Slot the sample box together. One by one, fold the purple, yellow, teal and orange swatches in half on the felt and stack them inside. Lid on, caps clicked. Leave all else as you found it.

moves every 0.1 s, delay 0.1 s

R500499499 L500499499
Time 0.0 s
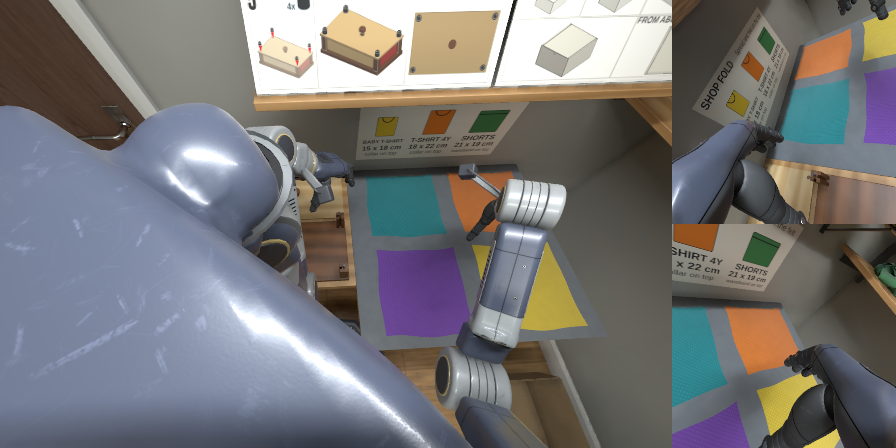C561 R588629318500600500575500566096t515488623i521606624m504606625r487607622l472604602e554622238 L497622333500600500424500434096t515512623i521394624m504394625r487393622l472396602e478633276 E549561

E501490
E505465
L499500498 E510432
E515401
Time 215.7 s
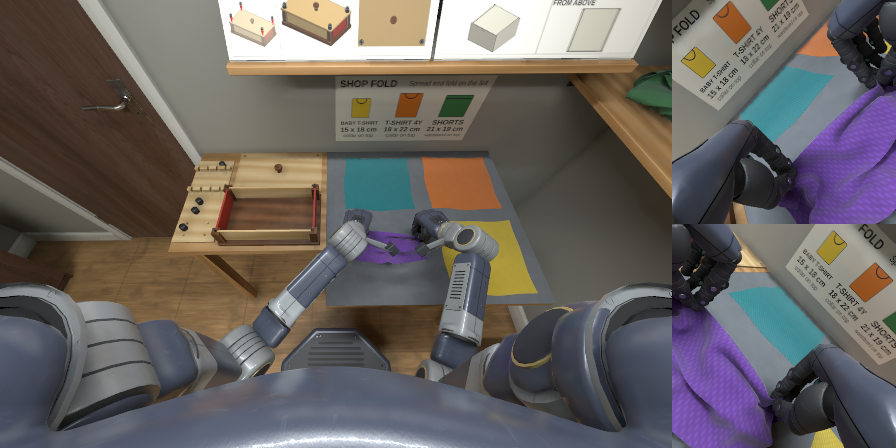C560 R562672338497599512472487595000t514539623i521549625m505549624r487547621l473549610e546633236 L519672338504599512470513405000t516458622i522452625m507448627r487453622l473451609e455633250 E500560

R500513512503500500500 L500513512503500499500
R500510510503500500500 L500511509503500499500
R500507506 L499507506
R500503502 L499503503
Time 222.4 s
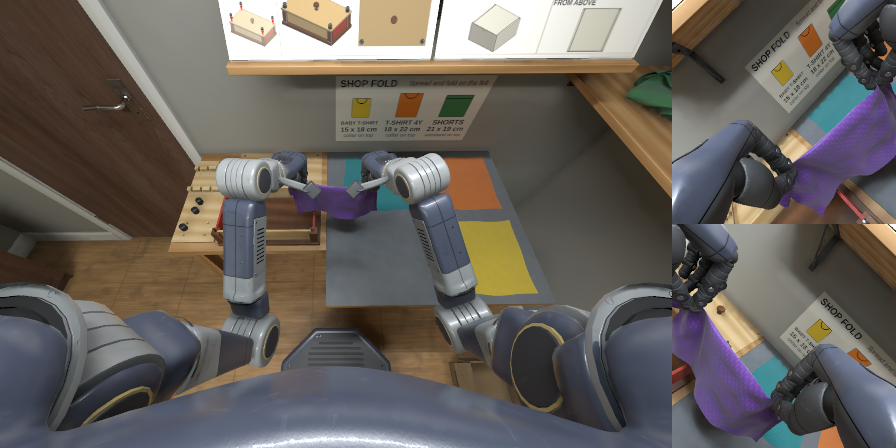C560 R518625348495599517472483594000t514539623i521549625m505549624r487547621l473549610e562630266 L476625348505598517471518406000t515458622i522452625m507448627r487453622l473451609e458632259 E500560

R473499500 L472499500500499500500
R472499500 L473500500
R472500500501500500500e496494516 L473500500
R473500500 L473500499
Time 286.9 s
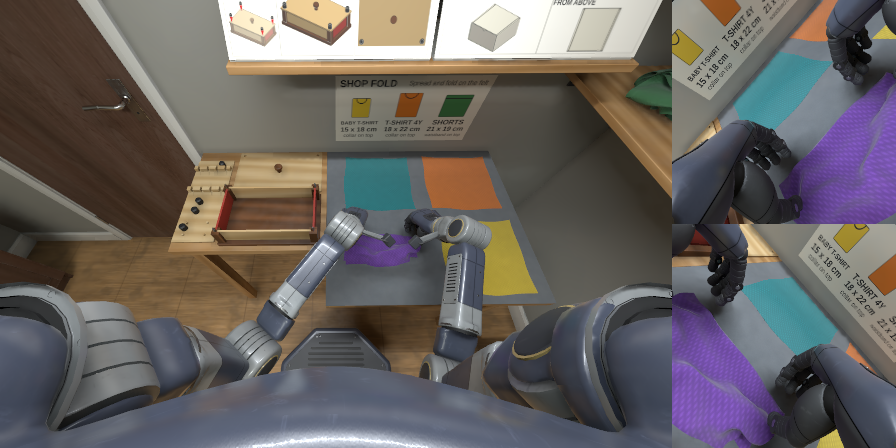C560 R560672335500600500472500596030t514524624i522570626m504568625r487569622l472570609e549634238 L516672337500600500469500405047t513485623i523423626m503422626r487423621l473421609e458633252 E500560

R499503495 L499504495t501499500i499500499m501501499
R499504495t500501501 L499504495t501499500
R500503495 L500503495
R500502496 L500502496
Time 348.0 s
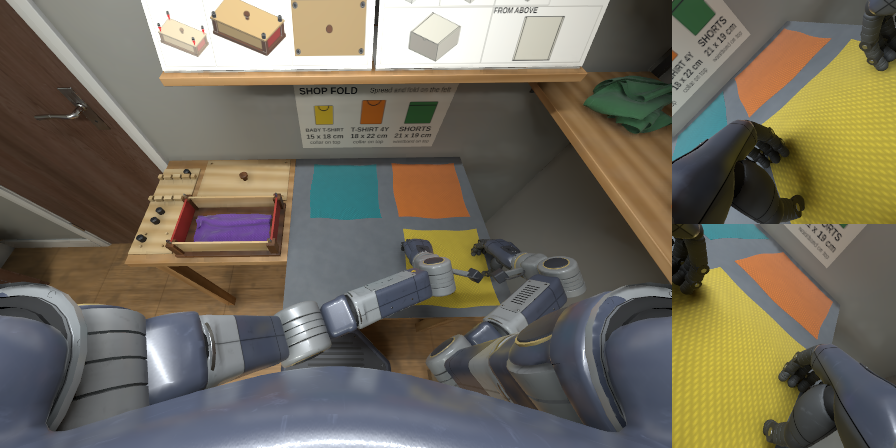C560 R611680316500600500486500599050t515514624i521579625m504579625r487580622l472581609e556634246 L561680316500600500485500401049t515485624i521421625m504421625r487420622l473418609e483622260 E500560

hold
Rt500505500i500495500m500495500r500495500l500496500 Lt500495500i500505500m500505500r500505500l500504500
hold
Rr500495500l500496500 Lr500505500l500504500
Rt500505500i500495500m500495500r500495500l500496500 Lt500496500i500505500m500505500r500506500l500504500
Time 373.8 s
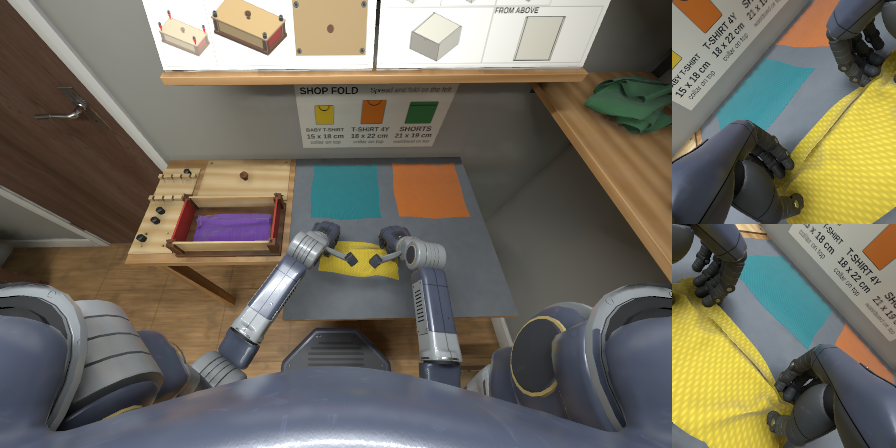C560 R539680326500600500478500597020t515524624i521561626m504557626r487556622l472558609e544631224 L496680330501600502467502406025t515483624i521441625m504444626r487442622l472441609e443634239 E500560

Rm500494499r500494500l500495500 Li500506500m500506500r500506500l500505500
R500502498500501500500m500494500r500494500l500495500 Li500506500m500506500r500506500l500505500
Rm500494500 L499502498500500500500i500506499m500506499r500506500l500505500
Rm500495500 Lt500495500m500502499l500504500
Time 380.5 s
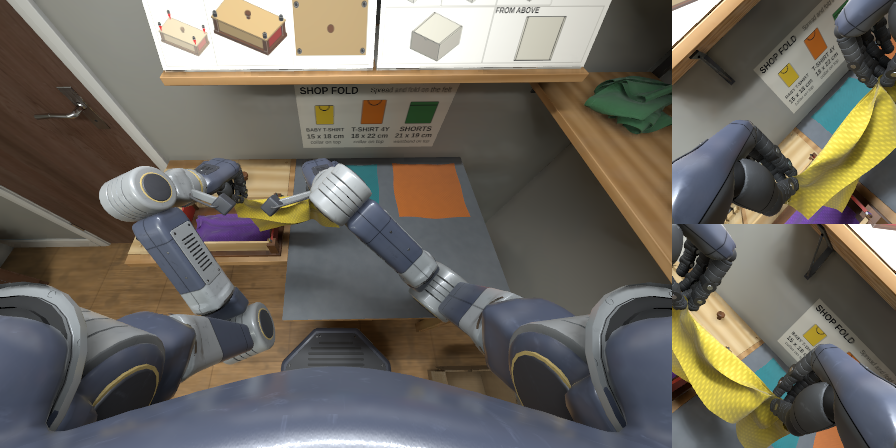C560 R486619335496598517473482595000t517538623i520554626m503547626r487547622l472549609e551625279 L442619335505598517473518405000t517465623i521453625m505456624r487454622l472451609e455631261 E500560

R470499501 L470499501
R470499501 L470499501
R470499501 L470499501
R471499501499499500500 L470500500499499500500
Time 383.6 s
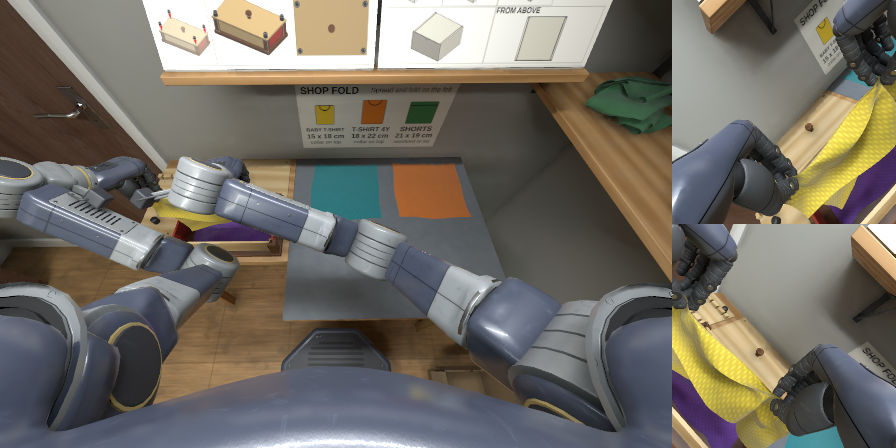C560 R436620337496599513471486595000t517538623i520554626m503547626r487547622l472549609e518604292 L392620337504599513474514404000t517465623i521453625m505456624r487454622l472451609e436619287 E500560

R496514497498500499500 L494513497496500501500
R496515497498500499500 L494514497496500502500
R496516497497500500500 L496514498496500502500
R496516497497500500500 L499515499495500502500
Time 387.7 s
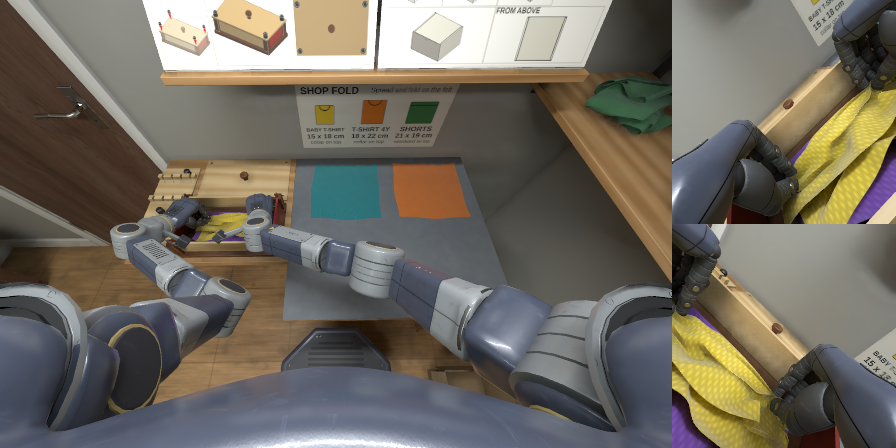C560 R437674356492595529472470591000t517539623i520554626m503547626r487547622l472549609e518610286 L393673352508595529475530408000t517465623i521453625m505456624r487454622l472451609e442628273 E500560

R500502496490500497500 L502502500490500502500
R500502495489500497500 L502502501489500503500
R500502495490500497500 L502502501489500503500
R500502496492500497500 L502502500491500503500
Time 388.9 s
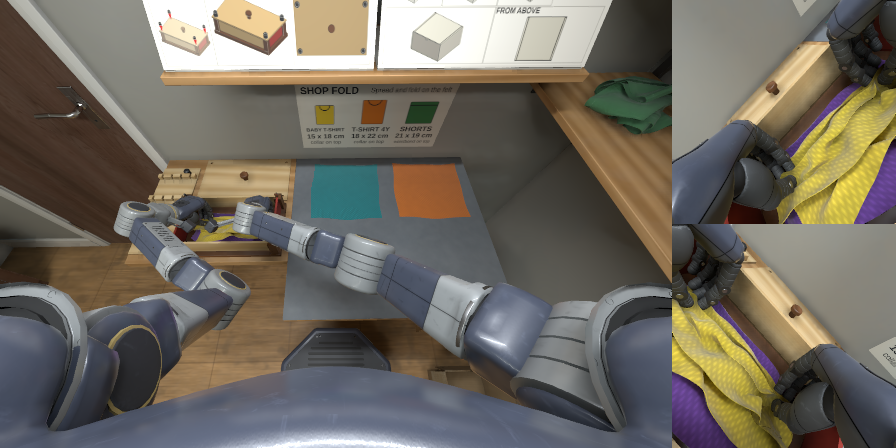C560 R436675351499600505471495596005t515538624i521558625m504559625r487558621l472560609e513606287 L393676351502600505474505404003t515461624i521444625m504443625r487444622l472441609e442626276 E500560

R501500496t499488501l500506500 L500500496t499511501i500496500l500496500
R501500496t499486501i501505500m500505500r500506500l500507500 L500500496t500512501i500496501m500498500r500496500l500495500
R501501495t500488500m500504500r500505500 L500500496t500513501i500497501m500497500r500496500l500495500
R502501496t500488500i500505500m500505500r500505500l500505500 Lt500512500m500497500r500496500
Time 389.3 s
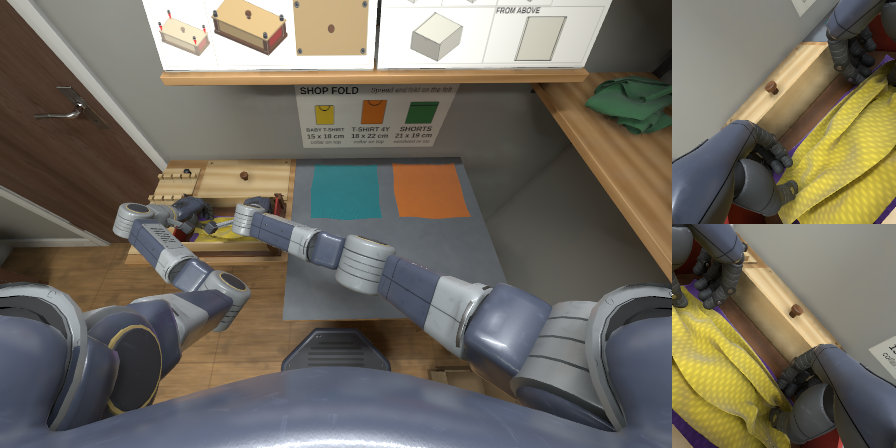C560 R436675350499600505471495596023t514527624i521565625m504565625r487565621l472567609e513606286 L393675350502600505474505404017t514469624i521436625m504437625r487437622l472435609e442627275 E500560

R502501496t500489500i500505500m500505500r500505500l500505500 L500500497t500511500i500497500m500496500r500496500l500496500
R502501496t500489500m500505500r500504500l500505500 L500501496t499509500i500497500r500497500
R502501495t500489500i500505500m500505500r500506500l500506500 L500501496t499509500i500495499m500496500r500496500l500496500
R502501495m500504500r500504500 L500500496i500497500
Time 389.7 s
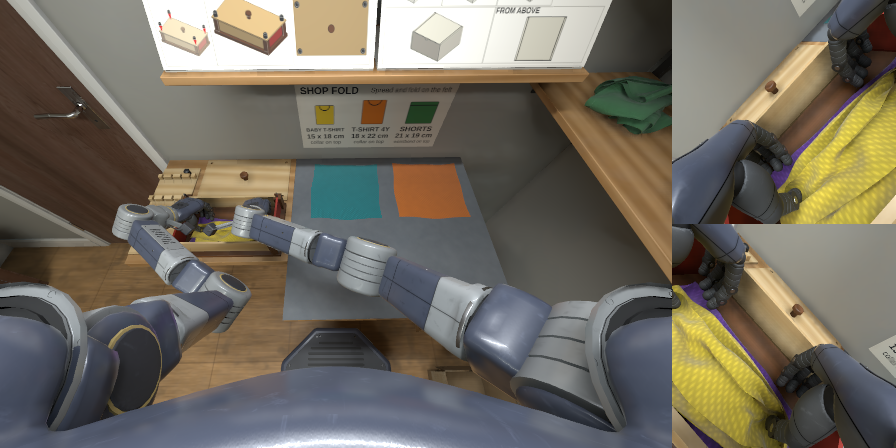C560 R436675348499600505471495596038t515518624i521571625m504571625r487571621l472573609e514607286 L393675349502600505474505404030t516478624i521433626m504433625r487432622l472430609e442627275 E500560

R502501496t499491500i500505500m500505500r500505500l500505500 L500500496t499508500i500496500m500496500r500496500l500496500
R502501496 L500501496t499506501
R502501496t498495501 L500501496t499504501
Rt498497501i500501500 Lt498502501
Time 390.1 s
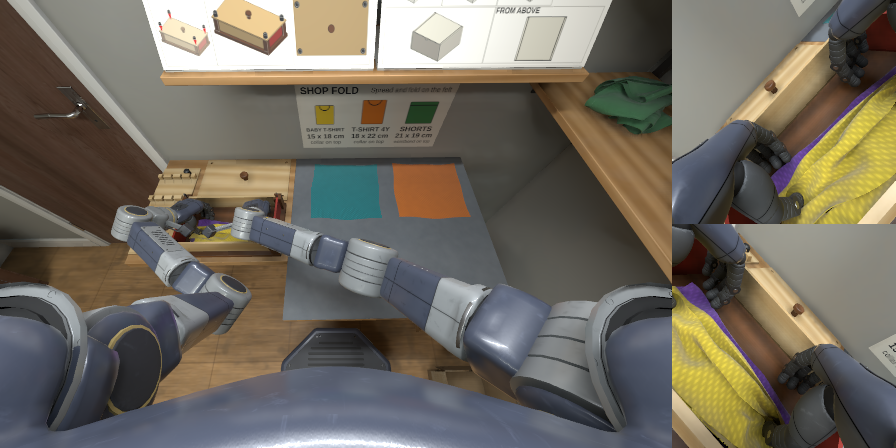C560 R436675347499600505471495596050t516511623i521576625m504577625r487577621l472579609e514608286 L393675348502600505474505404039t516483624i521429626m504428625r487428622l472426609e442627274 E500560

R502501498t498499501 L501500498
R502499498t498500501 L501498498t498501501
R502495499 L500494499t498500501
R502490500t498501500 L500489500
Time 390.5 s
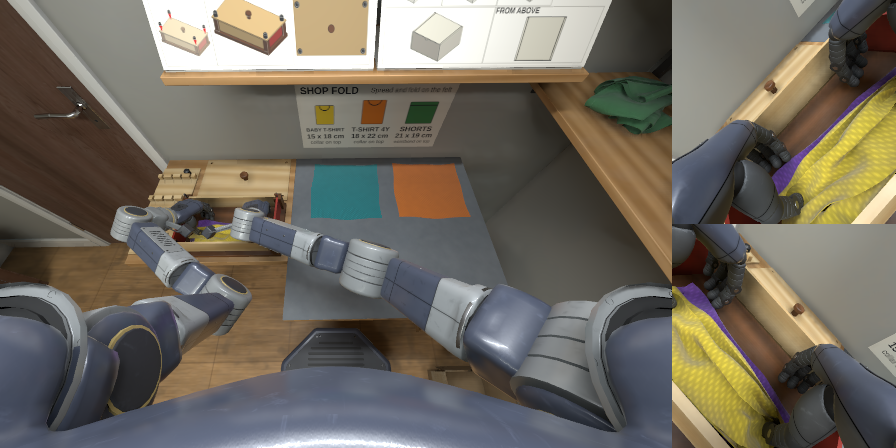C560 R436675346499600505471495596050t515512625i521577625m504577625r487577621l472580609e515608286 L393675347502600505474505404040t515483625i521428626m504428625r487427622l472425609e442627274 E500560

R501485500t500503500 L501485500t500497500
R501483500t501504500 L501483500t501496499
R501483500t501504500 L501484500
R500487499 L501487500
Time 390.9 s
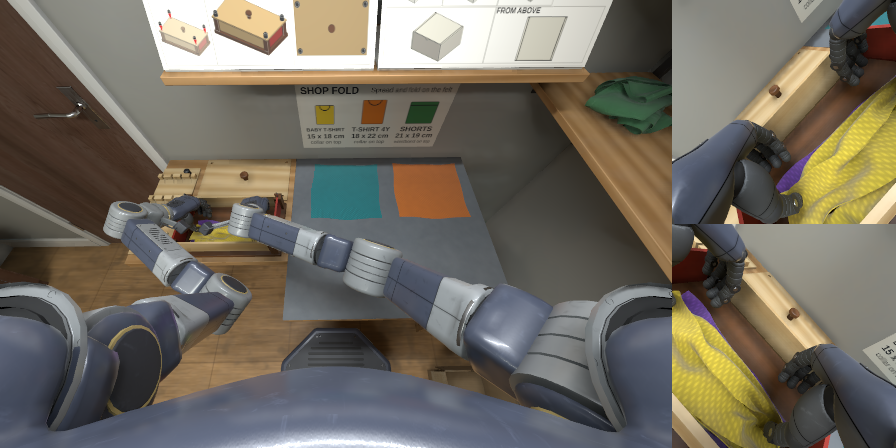C560 R436670347499600505471495596049t514514625i521577625m504577625r487577621l472580609e517609286 L393670348502600505474505404038t514481625i521428626m504428625r487427622l472425609e442627274 E500560

R500491499 L501491499
R501495500 L501494499
hold
L501499500
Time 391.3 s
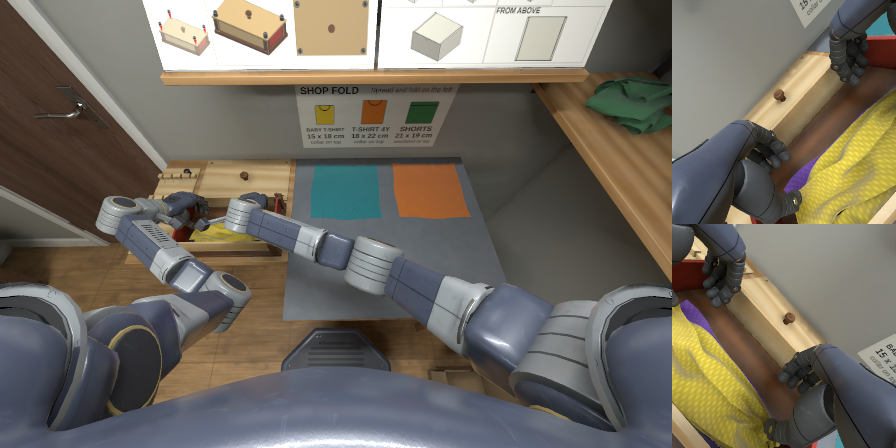C560 R436666347499600505471495596046t515516625i521577625m504577625r487577621l472580609e517609287 L393666348502600505474505404036t514479624i521428626m504428625r487427622l472425609e442627275 E500560

hold
R501499498t500505500i500496500m500496500r500496500l500496500 Lt501496500i500505500m500504500r500505500l500504500
R501499497499500500500t500508500i500493500m500492500r500493500l500493500 L501500498499500500500m500505500l500505500
R501500496498500500500t501510498i500495499m500497499r500494500 L501500497498500501500t500496500
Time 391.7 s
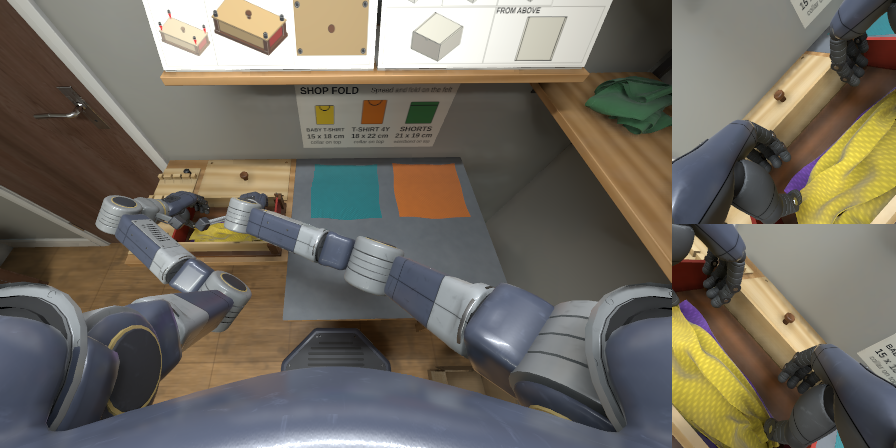C560 R436666347499600505471495596045t515517625i521576625m504577625r487577621l472579609e517609287 L393666348502600505474505404035t515478624i521429626m504428625r487428622l472426609e442627275 E500560

R500501495497500499500t500503500i500498500m500498500r500498500l501497500 L501501495497500501500t500497500i500502500m500501500
R499502494496500499500t500504500i500496500m500495500r500496500l501495500 L501502494495500502500t501488497i500507498m500503499
R499502493495500499500i500497501m500496501 L500502495495500502500t500498500i500502500m500501500
R500502492495500499500i500496500m500495500l500497500 L501502495495500502500i500499500
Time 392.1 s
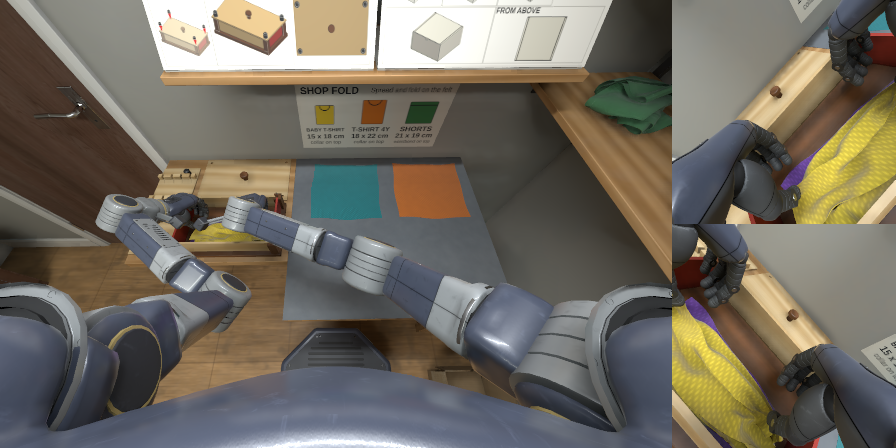C560 R436667345500600500471500596032t515524624i521571625m504571625r487571621l473573609e516608287 L393667346500600500474500404024t515472624i521434625m504433625r487432622l472430609e442627275 E500560

R500502492495500499500t501511497i500495499m500497499 L501502494495500501500
R500502493495500498500t500501500i500499500m500499500 L501502494495500501500t500503501
R500501495496500499500t500499500 L501502496496500501500
R500501496498500500500 L501501497498500501500
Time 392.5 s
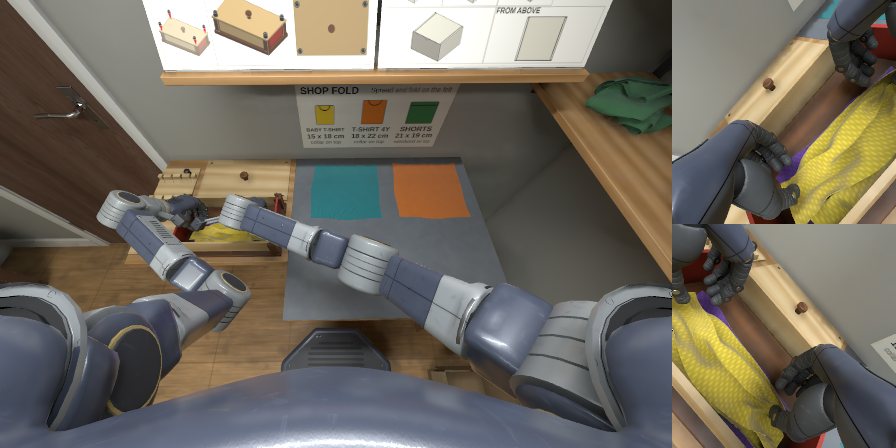C560 R435668342502600493471508595019t516532623i521565625m504566625r487568621l473569609e514606287 L393668344498600492474492404024t515472624i521434625m504433625r487432622l472430609e442627275 E500560

R501503497 L501502498499500501500
R501504498 L501504498
R501506498t500499500 L501507498
R501509498 L501508498
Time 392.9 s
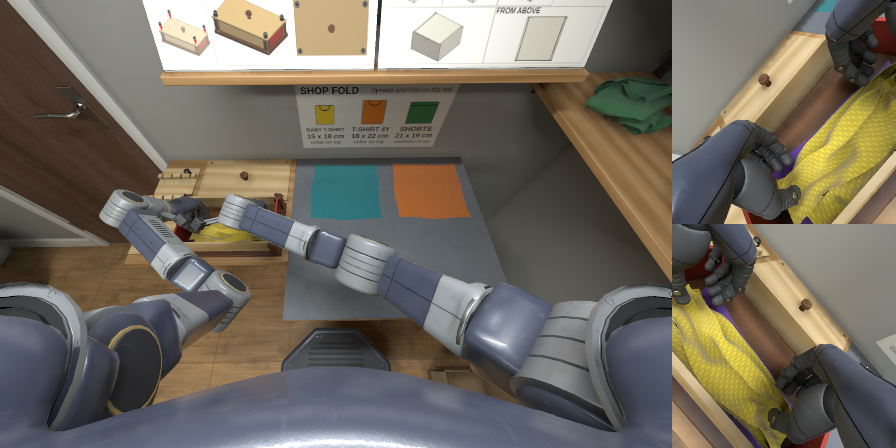C560 R435669341502600491471510595024t515527624i521567625m504567625r487568621l473570609e513606286 L393670343497599490474490404025t515474625i521433625m504433625r487432622l472430609e442627275 E500560

R502510498 L501509499
R501509499500500500500 L501509499
R501508499 L501508499
R501505499 L500505499
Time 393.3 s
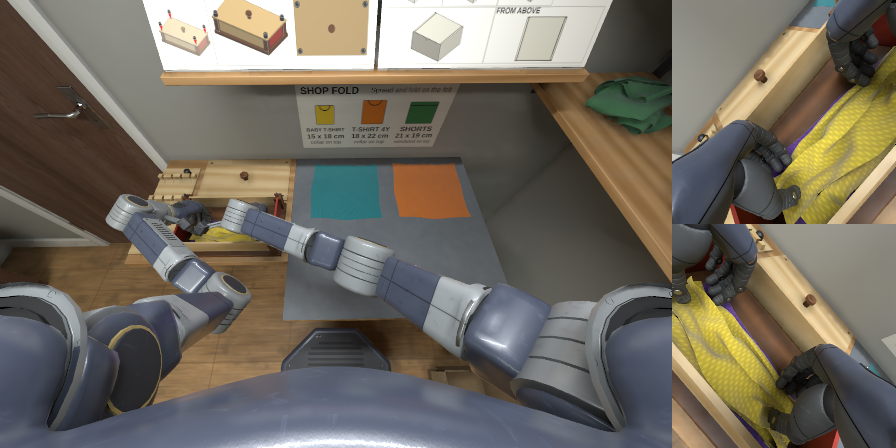C560 R435674341503600491471510595025t515527624i521567625m504567625r487568621l473570609e512606286 L393674343497599490474490404025t515474625i521433625m504433625r487432622l472430609e442627274 E500560

R502502500 L500502500
R502501502 L501500501501500500500
R502501505501500500500 L501500503
R502501506502500500500 L501501505502500500500
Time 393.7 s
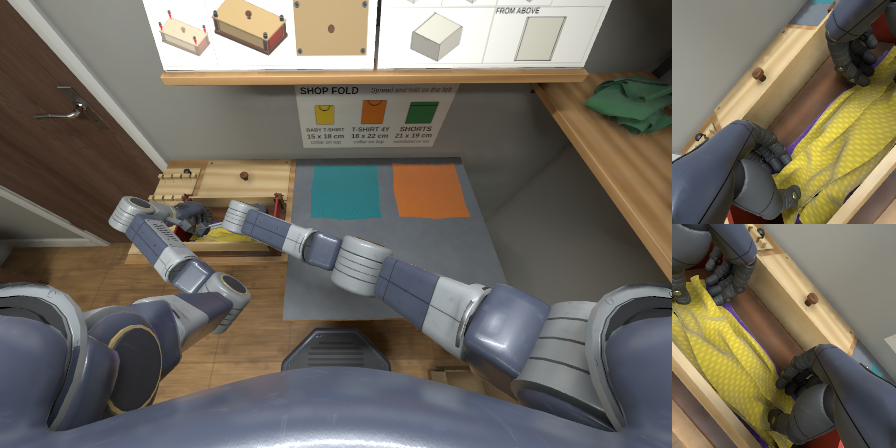C560 R435675341502600491471510595024t515527624i521566625m504566625r487568621l473570609e511605286 L393675344497600491474490404025t515474625i521434625m504433625r487432622l472430609e442627275 E500560

R502501507502500501500 L500500506i501498501
R503501507502500501500 L500500506502500499500
R503501508i500502501 L501500506502500499500i501497501
R503501508502500500500 L501500505502500500500i500496501
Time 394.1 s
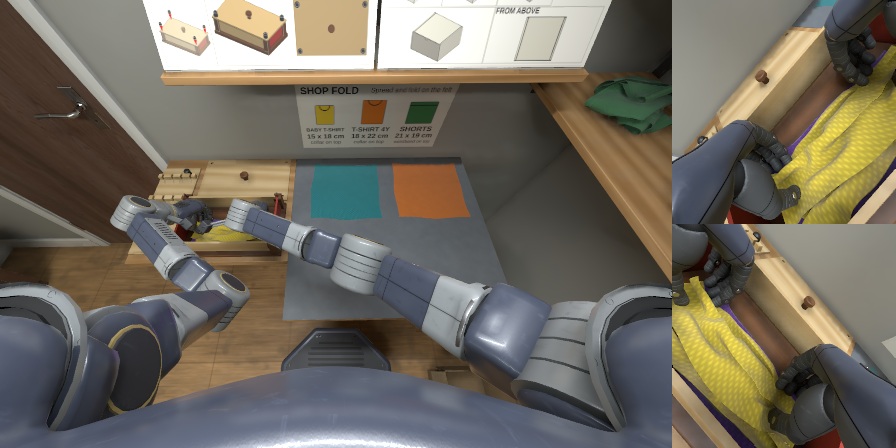C560 R435675345501600494471506595024t515527624i521565625m504566625r487568621l473570609e511605286 L393675346498600493474493404024t515474625i521435625m504433625r487432622l472430609e441627276 E500560

R502500507i500503501 L501500505502500500500e502497505
R503501507502500500500 L501500505
R503501507502500501500m500501500 L501501506502500500500
R503501507i499503500 L501501505502500500500i500497500
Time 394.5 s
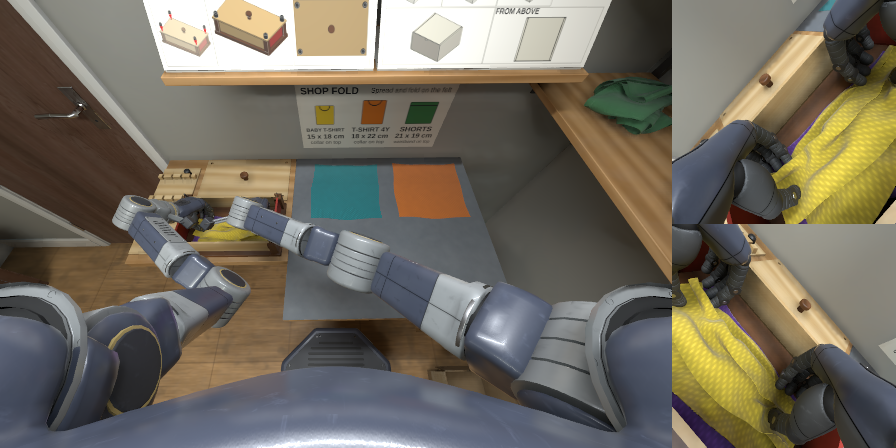C560 R435675348501600496471504595025t515527624i521566626m504567625r487568621l473570609e509603287 L393676349499600496474496404025t515474625i521434626m504433625r487432622l472430609e442626277 E500560

R503501506501500500500 L501500504
R502501504501500500500 L501500503501500499500i500496500
R502500502
Ri500503501
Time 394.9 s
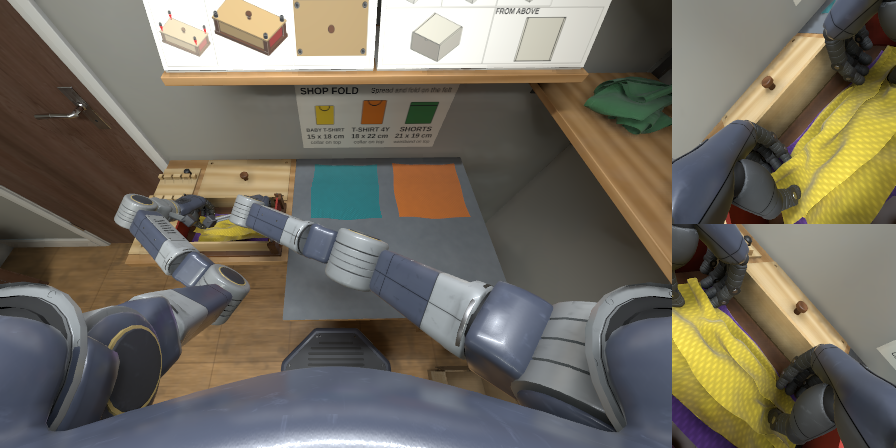C560 R435676351500600498470502595025t515527624i520566625m504567625r487568621l473570609e509601287 L393676351500600498474498404025t515473625i521433625m504433625r487432622l472430609e441625278 E500560

R502497499i501503501 L500497499t499499499i499498501
R502494499 L500494499i499499501
R502489499 L501489499i500501500
R501486497501500500500i500499500 L502486498i500503499
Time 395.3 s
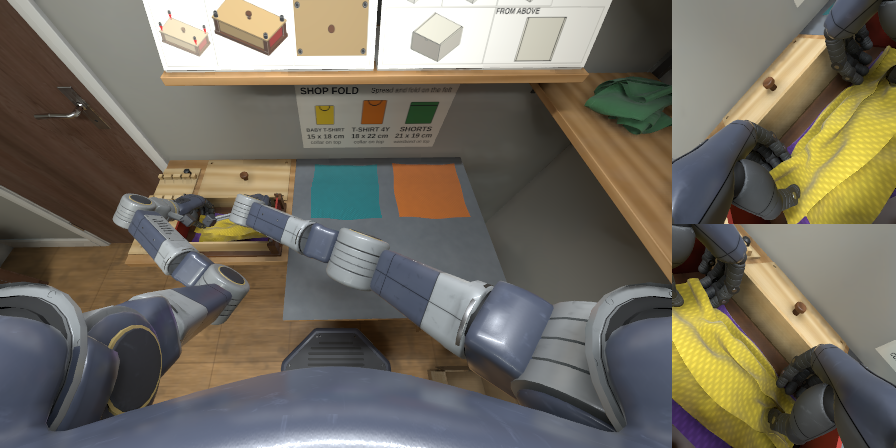C560 R436675351500600498470502596026t515527624i521569626m504567625r487568621l473570609e510602287 L393675351500600498474498404026t515473624i521430626m504433625r487432622l472430609e441625278 E500560

R501485495i500498499 L501485496501500500500
R502486494501500501500 L501486495t500501501
R501488495 L501489496501500500500
R501492496501500500500i500499500e504500503 L501492497501500500500
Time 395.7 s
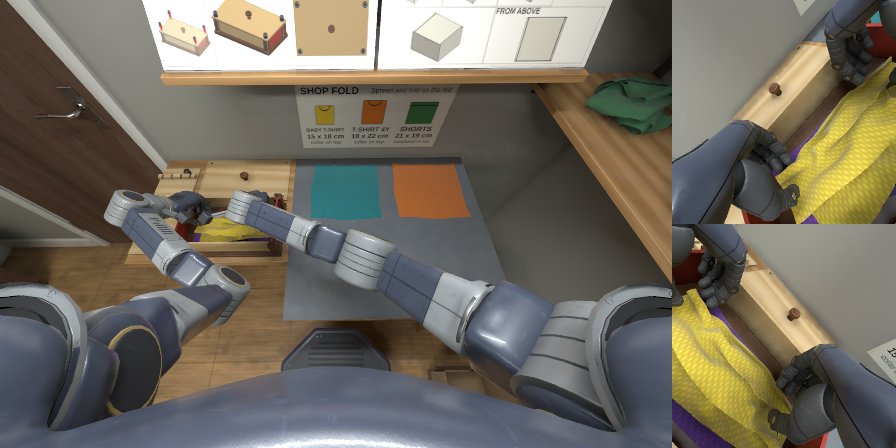C560 R436669350500600499471500596026t515527624i521567625m504567625r487568621l473570609e514605288 L393669350500600499474499404025t515473624i521433625m504433625r487432622l472430609e442625278 E500560

R501495498 L501495498
hold
hold
hold
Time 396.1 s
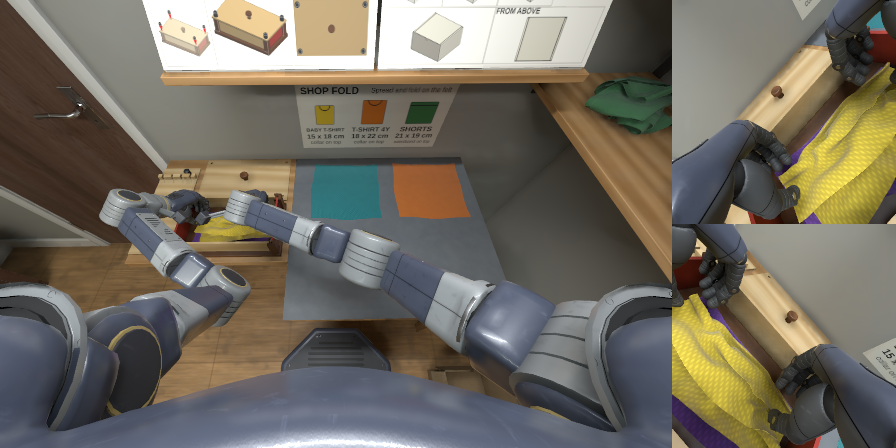C560 R436667349500600500471500596025t515527624i521567625m504567625r487568621l473570609e515605289 L393667349500600500474500404025t514473625i521433625m504433625r487432622l472430609e442626277 E500560

R502500498503498501500 L500500499503500499500
R503501498507496503500 L500500498507500498500
R505502497510494505500 L500501497511501497500
R506502496513492506500 L499502496514501497500
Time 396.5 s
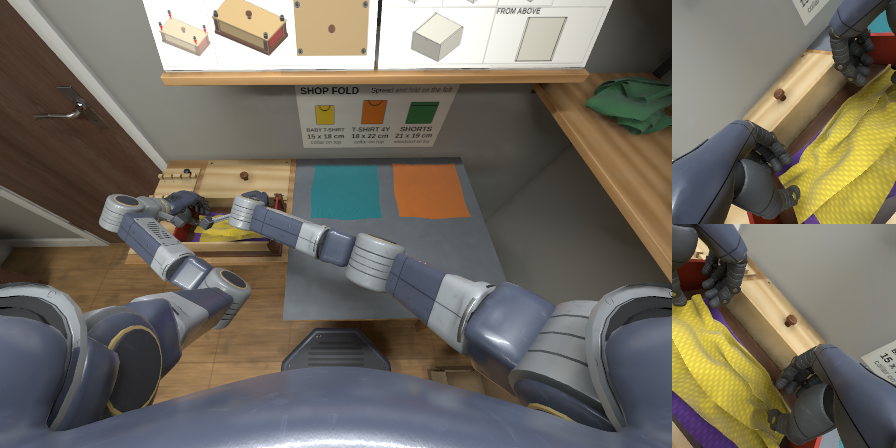C560 R436667349497600507467492594025t515527624i521567625m504567625r487568621l473570609e518608288 L393667349502600507474507404025t515473625i521433625m504433625r487432622l472430609e442626276 E500560

R506503496514492506500 L499503496515500496500
R505503497513492506500 L499503496514500496500
R504502497511493505500 L499503497511501497500
R503502497508495503500 L499502498508501498500
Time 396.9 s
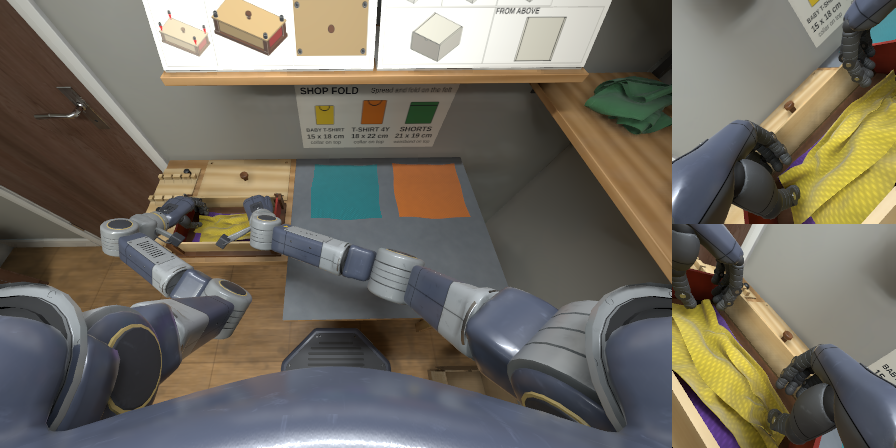C560 R438668349486596525457471586025t515527624i521566625m504567625r487568621l473570609e529617285 L392669349508596527474528408025t515473625i521433625m504433625r487432622l472430609e443628272 E500560

R501503498504497502500 L500502499505500499500
R501505499 L501504499
R501507499 L501507499
R501508499 L501508499
